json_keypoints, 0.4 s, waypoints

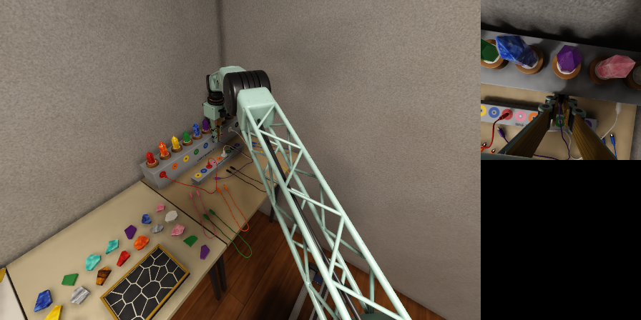R 1083 317 105, 5 7 -100, 79 -62 -1, 11. Base. Head -2 40. Camera 64 206 775, 77 -3 -64, -4 -100 0
{"arm": {"points": [1077.2, 308.8, 224.9, 1070.5, 326.2, 105.4, 1094.7, 307.3, 105.2]}, "base": [0.0, 0.0, 0.000], "head": [-0.036, 0.697]}

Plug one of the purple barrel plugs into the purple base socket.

{"arm": {"points": [1075.6, 306.8, 224.5, 1066.8, 329.9, 105.2, 1099.8, 303.9, 105.1]}, "base": [0.2, 0.0, 0.002]}
